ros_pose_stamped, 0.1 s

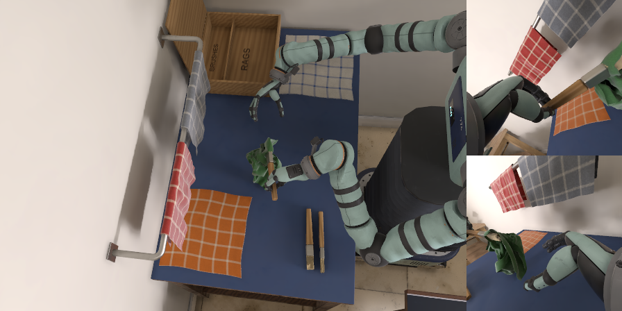R 597 -77 135, -23 84 -49, 97 26 0, 71, tips 12 -2 104, 18 81 106, 3 81 105. L 557 177 204, 39 23 -89, -84 -32 -45, 8, tips 12 -28 104, 18 -47 105, 5 -50 105. Base. Camera 519 560 1364, 13 -37 -92, -99 -12 -9
right_pose: {position: {x: 0.5966, y: -0.0769, z: 0.1347}, orientation: {x: -0.527, y: -0.682, z: -0.308, w: 0.403}}
right_gripper: {position: 0.0705}
right_thumb: {thumb_x: 0.0125, thumb_y: -0.0021, thumb_z: 0.1045}
right_index: {index_x: 0.0178, index_y: 0.0809, index_z: 0.1056}
right_middle: {middle_x: 0.0031, middle_y: 0.0811, middle_z: 0.1050}
left_pose: {position: {x: 0.5575, y: 0.1767, z: 0.2039}, orientation: {x: -0.805, y: 0.546, z: -0.102, w: 0.209}}
left_gripper: {position: 0.0075}
left_thumb: {thumb_x: 0.0120, thumb_y: -0.0284, thumb_z: 0.1045}
left_index: {index_x: 0.0179, index_y: -0.0468, index_z: 0.1053}
left_middle: {middle_x: 0.0050, middle_y: -0.0501, middle_z: 0.1054}
base: {forward: 0.0000, left: 0.0000, turn_left: 0.000}

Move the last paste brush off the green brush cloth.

right_pose: {position: {x: 0.5934, y: -0.0748, z: 0.1391}, orientation: {x: -0.515, y: -0.671, z: -0.324, w: 0.424}}
right_gripper: {position: 0.0706}
right_thumb: {thumb_x: 0.0124, thumb_y: -0.0026, thumb_z: 0.1044}
right_index: {index_x: 0.0183, index_y: 0.0808, index_z: 0.1052}
right_middle: {middle_x: 0.0026, middle_y: 0.0813, middle_z: 0.1050}
left_pose: {position: {x: 0.5561, y: 0.1759, z: 0.2106}, orientation: {x: -0.805, y: 0.546, z: -0.102, w: 0.210}}
left_gripper: {position: 0.0000}
left_thumb: {thumb_x: 0.0168, thumb_y: -0.0583, thumb_z: 0.0905}
left_index: {index_x: 0.0164, index_y: -0.0267, index_z: 0.0952}
left_middle: {middle_x: 0.0047, middle_y: -0.0406, middle_z: 0.1011}
base: {forward: 0.0000, left: 0.0001, turn_left: 0.000}
